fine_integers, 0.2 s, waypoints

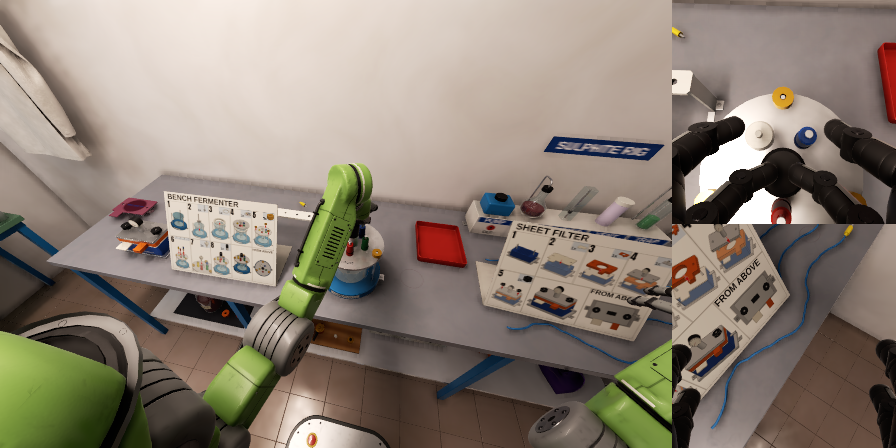R 422 -613 1119, 33 -47 -82, -82 -57 0, 126, tips 18 -74 147, 18 74 147, -18 74 147, -18 -74 147. L 624 69 1104, 56 0 -83, 1 -100 0, 56, tips 18 36 147, 18 -36 147, -18 -12 146, -18 11 146. Base. Camera 108 14 1576, 70 15 -70, 21 -98 0
42242,-61286,111924,24463,-12774,7719,12610,1842,-7387,14666,1842,7369,14672,-1842,7368,14672,-1842,-7369,14672,62406,6932,110416,30008,114,9268,5567,1826,3578,14680,1842,-3590,14683,-1842,-1165,14553,-1842,1120,14561,0,0,0

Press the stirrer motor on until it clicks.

42394,-61244,111925,24451,-12755,7702,12610,1842,-7381,14669,1842,7362,14675,-1842,7362,14675,-1842,-7362,14674,62422,7015,109259,30117,112,8973,5581,1826,3540,14681,1842,-3565,14686,-1842,-1265,14853,-1842,1031,14772,4,2,-1
